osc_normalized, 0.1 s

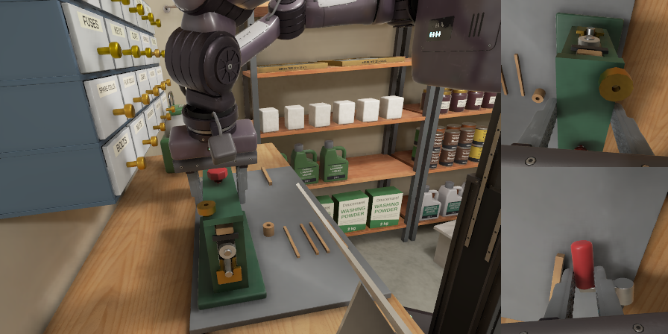R 597 -224 53, -5 -6 -100, 96 28 -7, 20. L 595 106 166, 0 -25 -97, 100 0 0, 55. Base. Camera 596 495 371, -12 -92 -38, -99 16 -7

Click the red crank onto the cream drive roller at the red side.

[-0.002, 0.009, 0.014, 0.019, 0.011, 0.116, 1.00, 0.000, 0.000, 0.000, 0.000, 0.000, 0.000, 0.18, 0.000, 0.000, 0.000]
